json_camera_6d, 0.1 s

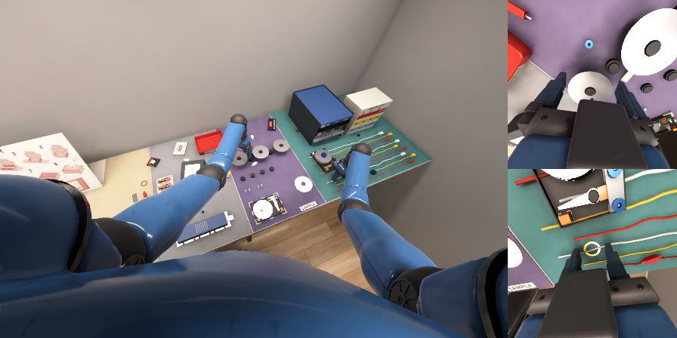R 456 43 910, 0 53 85, 95 -28 17, 46. L -69 -92 948, 0 53 85, 86 44 -27, 94. Base. Camera 821, 0 -53 -85
{"right": {"position": [0.456, 0.043, 0.910], "rotation": [-0.327, -0.800, 0.503, 0.945, -0.277, 0.173], "gripper": 0.046}, "left": {"position": [-0.069, -0.092, 0.948], "rotation": [0.511, -0.728, 0.456, 0.859, 0.435, -0.268], "gripper": 0.094}, "base": [0.000, 0.000, 0.000]}

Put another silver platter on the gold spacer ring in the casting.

{"right": {"position": [0.456, 0.043, 0.910], "rotation": [-0.327, -0.801, 0.502, 0.945, -0.277, 0.173], "gripper": 0.046}, "left": {"position": [-0.070, -0.092, 0.947], "rotation": [0.510, -0.730, 0.455, 0.860, 0.434, -0.267], "gripper": 0.094}, "base": [0.000, 0.000, 0.000]}
